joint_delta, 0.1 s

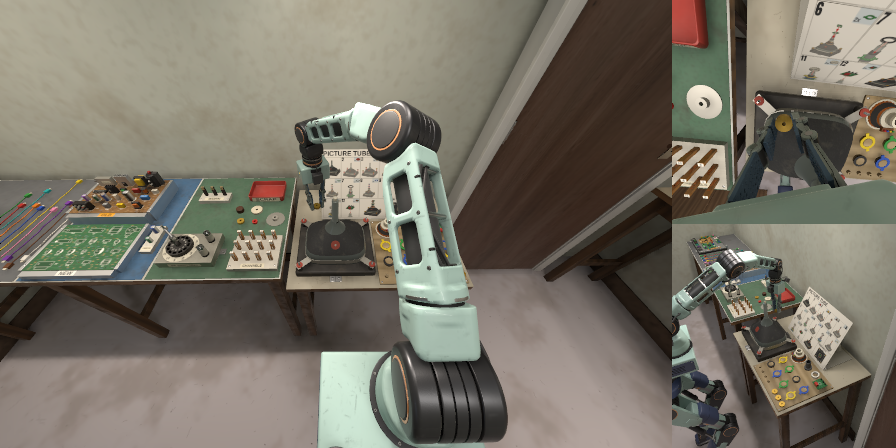R joints -1 57 35 68 -33 65 -165, 617 209 161, 0 0 -100, 39 -92 0, 27. Torso joints 327. Base. Camera -2 135 752, 66 0 -75, 0 -100 0

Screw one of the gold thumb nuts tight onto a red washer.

R455549500448483497482496 B500500500
